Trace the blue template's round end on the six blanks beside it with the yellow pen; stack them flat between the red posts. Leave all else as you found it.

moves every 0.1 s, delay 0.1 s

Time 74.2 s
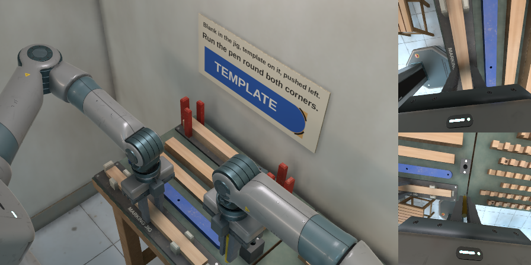C546 R516734383498600499567501425012e571669318 L469762428500600500574500567033e401677476

hold
L498499500501500500511
hold
hold
hold
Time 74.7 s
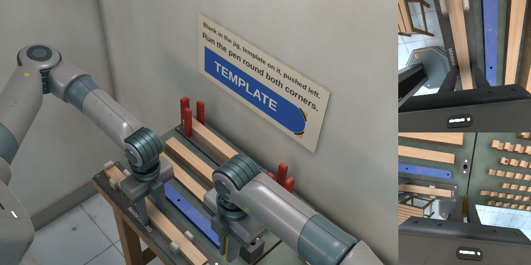C546 R516734383498600499567501425012e571669318 L468762428500600501574500567044e401677476

L500496499
L500490499
L501480500
L502468501
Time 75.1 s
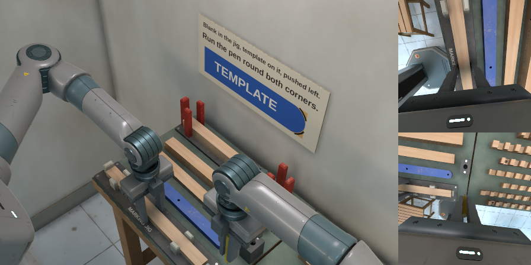C546 R516734383498600499567501425012e571669318 L468760428500600501574499567044e401677476

L510467508
L522475518
L531488526
L534497529
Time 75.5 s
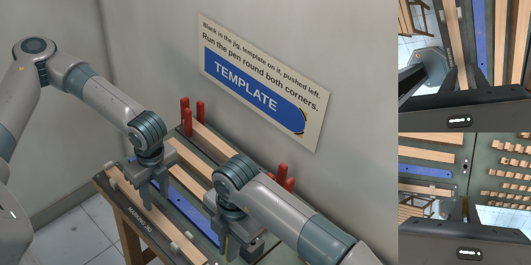C546 R516734383498600499567500425012e571669318 L473751432500600501574499567044e401672476

L529501525500500500500
L521501518e512500498
L512500510
hold
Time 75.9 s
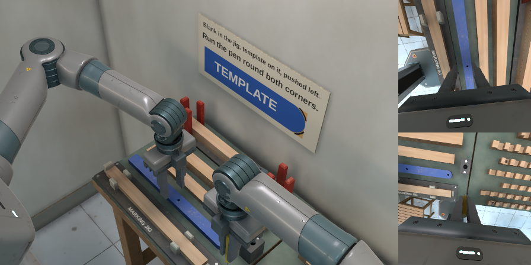C546 R516734383498600499567500425012e571669318 L482751441500600500574500567044e405672475

L501500501
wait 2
L500499499
L500503499
L500509499
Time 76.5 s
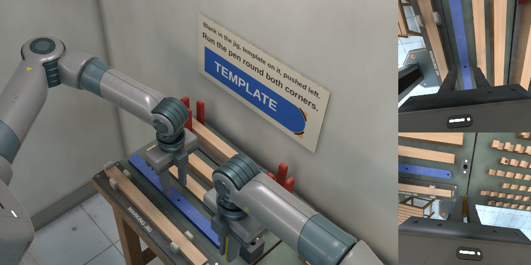C546 R516734383498600499567501425012e571669318 L483751442500600500574500567044e406671475

L499519499
L499527499
L499530499
L500526498
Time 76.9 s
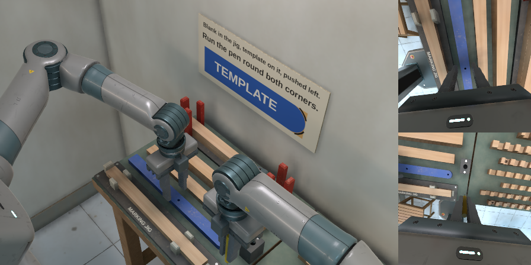C546 R516734383498600499567501425012e571669318 L483757442500600501574500567044e406675475

L500517499
hold
L499502499
hold
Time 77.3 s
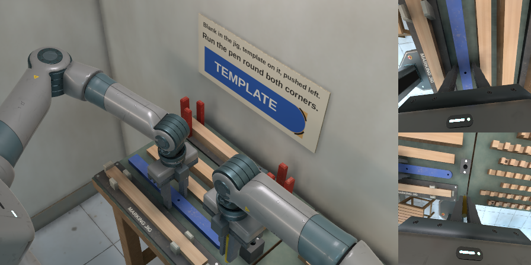C546 R516734383498600499567501425012e571669318 L483764442500600501574500567044e407679475

L499499499500500500460
L500499499500500500460
L500499499500500500463
hold
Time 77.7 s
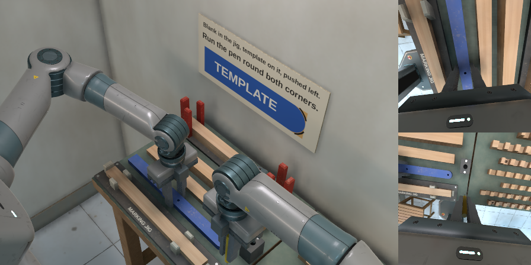C546 R516734383498600499567501425012e571669318 L483764442500600500574500567032e407679475

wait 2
L500494499
L500488499
Re500500500 L500478499e500486500
L498470497
L490466490
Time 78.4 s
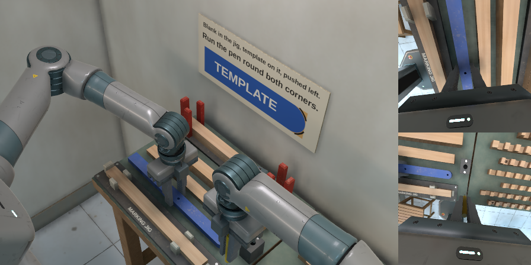C546 R516734383498600499567500425012e571669318 L483761442500600500574500567033e407677475

L481468481
L470478471
L465489466
L468498470
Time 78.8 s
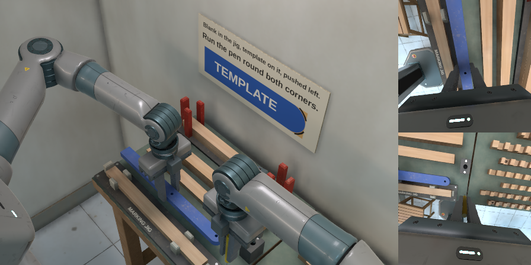C546 R516734383498600499567501425012e571669318 L478751436501600501574499567033e403671476

L477502478
L487502488
hold
hold
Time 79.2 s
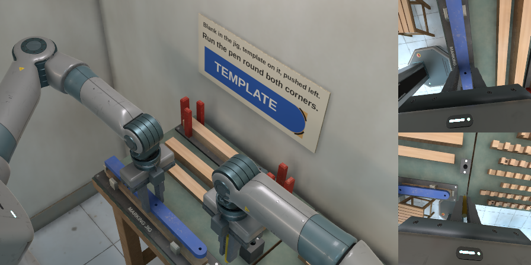C546 R516734383498600499567501425012e571669318 L469751428500600501574499567033e400672476

hold
hold
L500505499e502501500
L500511499
L500515499
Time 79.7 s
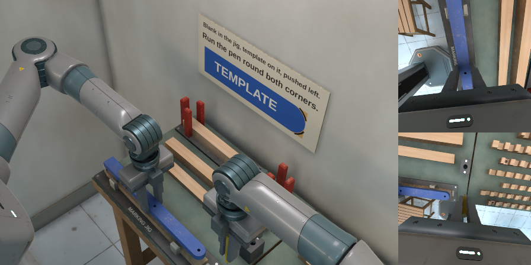C546 R516734383498600499567501425012e571669318 L469752428500600500574500567033e400672476

L500515499
L499510499
L498505500
hold
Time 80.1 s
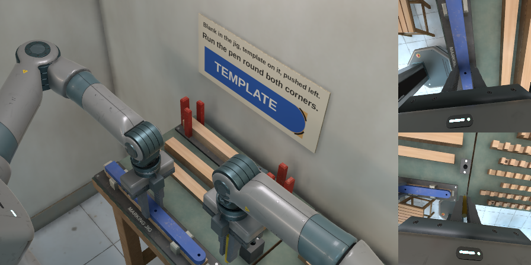C546 R516734383498600499567501425012e571669318 L469757428500600500574500567033e401675476

hold
hold
hold
R495501505
R490503511
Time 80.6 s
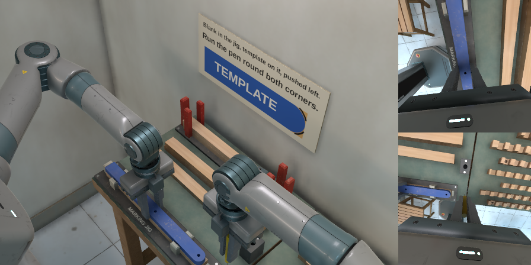C546 R516734383498600499567501425012e571669318 L469757428500600500574500567033e400675476

R482506521
R477508528
R476511528500500500500
R477514523
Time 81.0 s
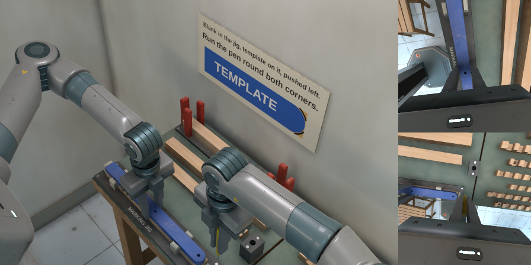C546 R510736390498600499567500425012e568670326 L469757428500600500574500567033e400675476

R482515513
R488514506
R493509501
R497506498
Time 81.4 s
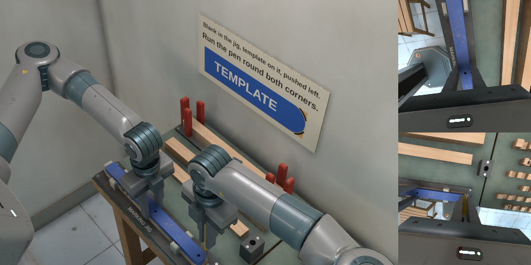C546 R504742395498600499567500425012e564673334 L469757428500600500574500567033e401675476

R498504497
R499504497
R499502497
R500501496
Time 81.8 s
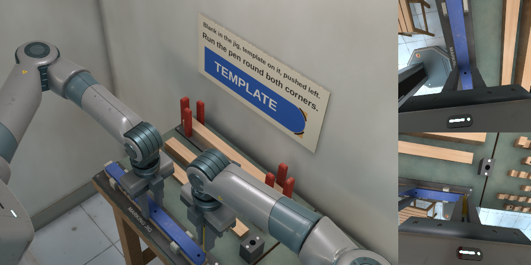C546 R504743395498600499567500425012e564675334 L469757428500600500574500567033e401675476

R499501495
R499501494
R499500494
R498500493
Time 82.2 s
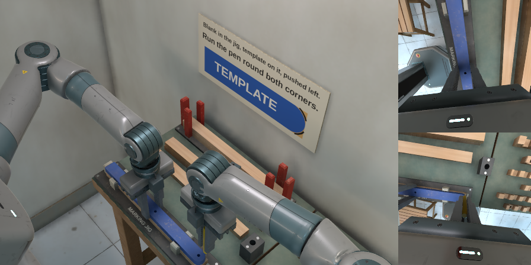C546 R504743394499600500567501425012e564675334 L469757428500600500574500567033e401675476

R498500493
R497499494
R496498494
R496496494
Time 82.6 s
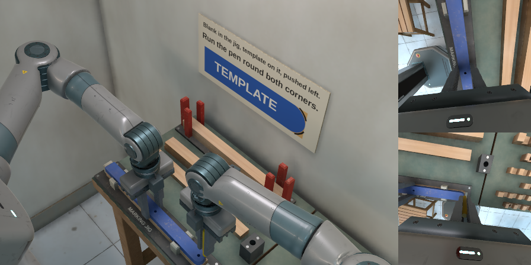C546 R503743392498600499567500425012e564675333 L469757428500600500574500567033e401675476

R495496495
R494496495
R494498496
R495500497
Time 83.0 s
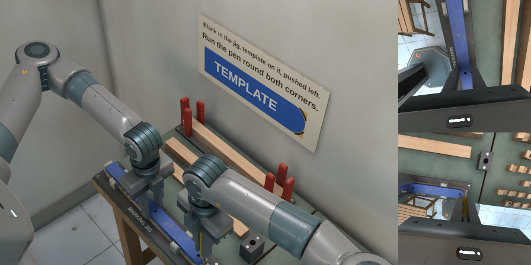C546 R502742390498600499567500425012e565674333 L469757428500600500574500567033e400675476

R496502499
R497504499
R497503499
R496501499
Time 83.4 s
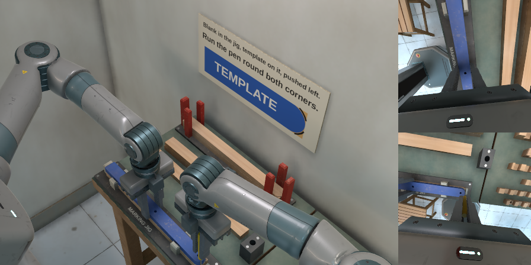C546 R501743389498600498567500426012e564675333 L469757428500600500574500567033e400675476

R494500499
R493500500
R493500501
R494500501
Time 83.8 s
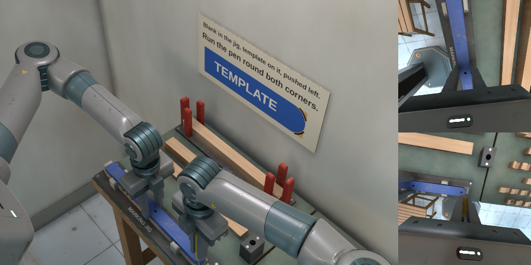C546 R499743389499600498567500425012e564675334 L469757428500600500574500567033e400675476

R494500502
R494500502
R494498502
R495495500
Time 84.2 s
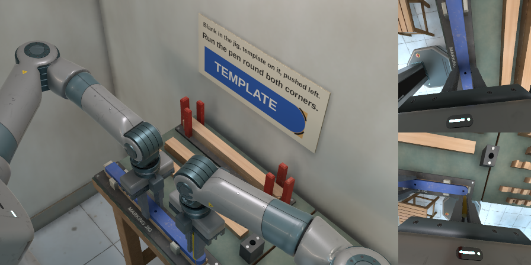C546 R497743390498600498567500426012e563675336 L469757428500600500574500567033e400675476

R497489496
R501484492
R514480487
R529479484
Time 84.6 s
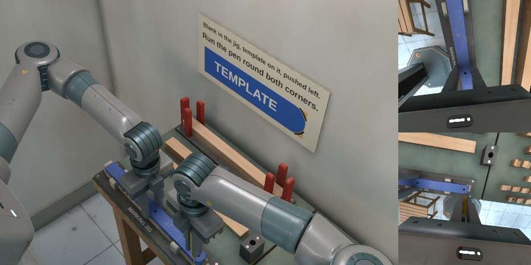C546 R497740389498600499567501425012e563673336 L469757428500600500574500567033e400675476

R541483483
R545489485
R538493489e512498469
R527496493e508497478
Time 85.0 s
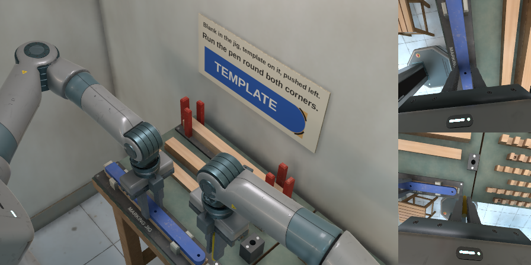C546 R511735384498600499567501425012e569671324 L469757428500600500574500567033e400675476

R514497495
hold
R501499499
hold
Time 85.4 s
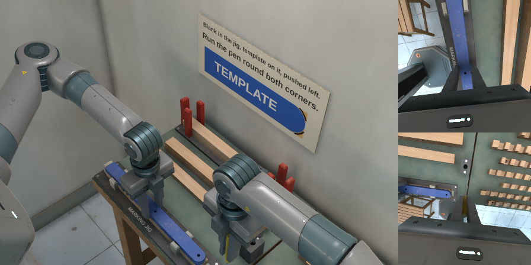C546 R516734383498600499567500425012e571669318 L469757428500600500574500567033e400675476

hold
R499499499
hold
L499498499
L500495499
L500491499
L500487499
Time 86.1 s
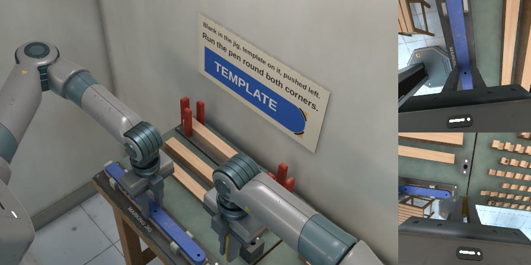C546 R516734383498600499567500425012e571669318 L469757428500600500574500567033e400675476

L500481499
L501476500
L509478508
L519485517e507489498
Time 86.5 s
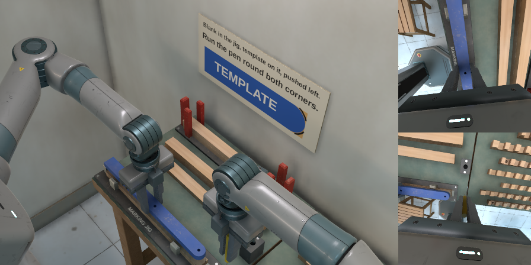C546 R516734383498600499567500425012e571669318 L469751428500600501574500567033e400672476

L530495527
L536504533
L530519528
L521531519
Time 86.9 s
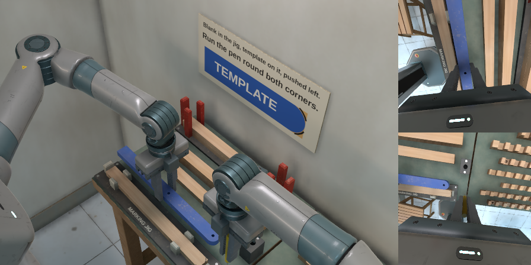C546 R516734383498600499567500425012e571669318 L479750438499600500574501567033e403670476

L510536510
L504533504
L502524500
L500515499
